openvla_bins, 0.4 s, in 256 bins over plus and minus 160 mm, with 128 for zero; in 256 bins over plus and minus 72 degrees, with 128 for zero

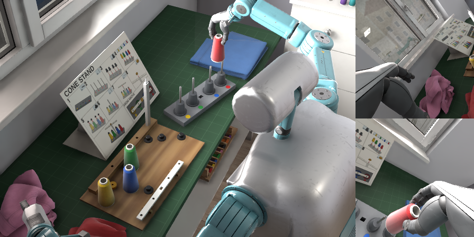R 157 -304 1818, -1 73 68, -60 -55 58, 33, tips 15 23 124, 24 71 125, 7 70 125. L -351 278 1214, -19 46 87, 52 79 -31, 96, tips 15 12 123, 21 -106 124, 4 -106 125. Base. Camera 2034, 0 -73 -69

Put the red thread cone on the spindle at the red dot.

144 119 159 128 131 130 47 128 128 128 128 128 128 128 128 128 128 128 128 128 128 128 255 128 128 128 128 128 128 128 128 128 128 128 128
